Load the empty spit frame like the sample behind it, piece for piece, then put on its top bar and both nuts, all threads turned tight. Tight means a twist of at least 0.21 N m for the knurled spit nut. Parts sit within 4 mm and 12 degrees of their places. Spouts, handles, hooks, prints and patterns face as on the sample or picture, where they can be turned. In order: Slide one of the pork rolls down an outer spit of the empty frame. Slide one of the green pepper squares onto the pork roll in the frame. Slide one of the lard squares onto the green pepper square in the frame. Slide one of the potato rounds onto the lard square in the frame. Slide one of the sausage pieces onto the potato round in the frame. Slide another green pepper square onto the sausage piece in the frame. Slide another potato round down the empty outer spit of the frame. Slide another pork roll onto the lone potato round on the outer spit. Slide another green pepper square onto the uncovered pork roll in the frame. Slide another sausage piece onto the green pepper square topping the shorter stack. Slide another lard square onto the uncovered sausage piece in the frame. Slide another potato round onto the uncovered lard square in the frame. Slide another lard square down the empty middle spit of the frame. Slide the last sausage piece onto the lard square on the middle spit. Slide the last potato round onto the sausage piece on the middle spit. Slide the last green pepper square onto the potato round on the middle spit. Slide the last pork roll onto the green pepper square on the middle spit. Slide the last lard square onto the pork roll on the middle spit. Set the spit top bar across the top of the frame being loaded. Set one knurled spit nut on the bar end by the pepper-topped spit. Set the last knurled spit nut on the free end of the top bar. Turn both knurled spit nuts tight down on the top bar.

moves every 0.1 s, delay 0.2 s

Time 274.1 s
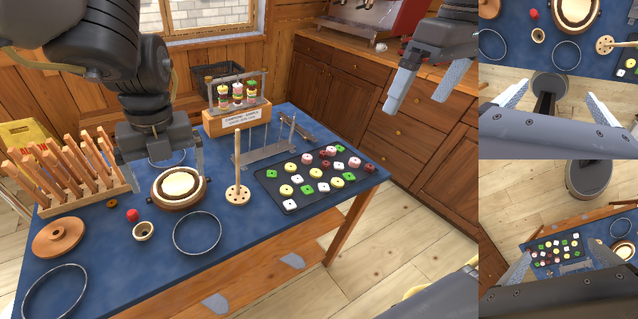C542 R576549340500600500407500463110e609482285 L466582327500600500593500536110e435484273 E478541

hold
R500498500 L500498500
R500494500e500494500 L500494500e500494500
R500488500e500487500 L500488500e500487500
R500481499e501481500 L499482499e500481500
R500476499e499478499 L499477499e500478499
R499472499e497475498 L500472500e500476497
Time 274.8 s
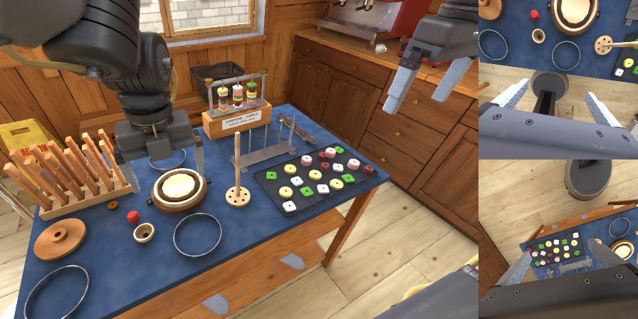C542 R576549340500600500407500463110e609481285 L466582327500600500593500536110e436484272 E478541

R499475500e498477499 L500474500e500477499
R500478500e500478500 L500478500e500478500
R500478500e500478500 L500478500e500478500
R500479500e500479500 L500479500e500479500
R500479500e500479500 L500478500e500479500
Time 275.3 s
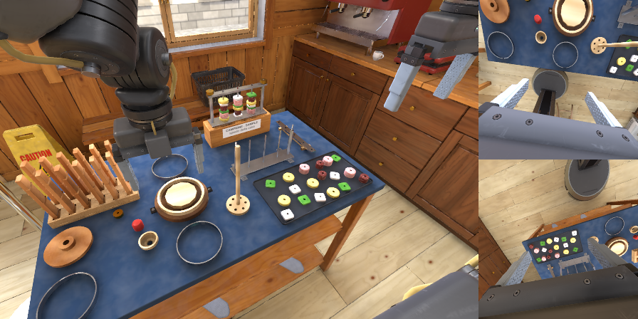C542 R576548340500600500407500463110e608481284 L466580327500600500593500536110e436483272 E478541

R500478500e500479500 L500479499e500479500
R500479500e501479501 L500480500e500479501
R500478500e500478500 L499478500e500478500
R500479500e500479500 L499479500e500479500
R500479500e500479500 L500479500e500479500
